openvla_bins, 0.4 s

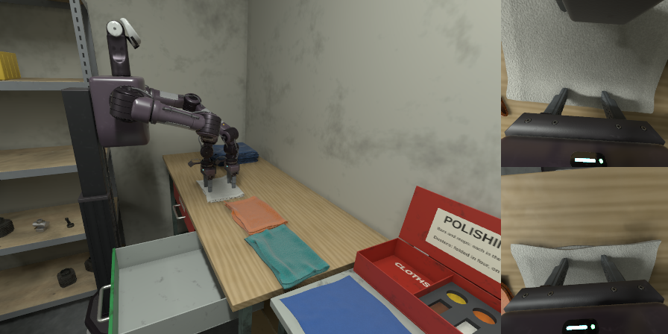R -233 111 1420, -3 94 34, -44 -32 84, 63. L -109 94 1477, -3 94 34, -42 -32 85, 64. Base. Camera 1441, 3 -94 -34

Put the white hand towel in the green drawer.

128 130 129 128 128 128 145 128 131 129 128 128 128 148 128 128 128
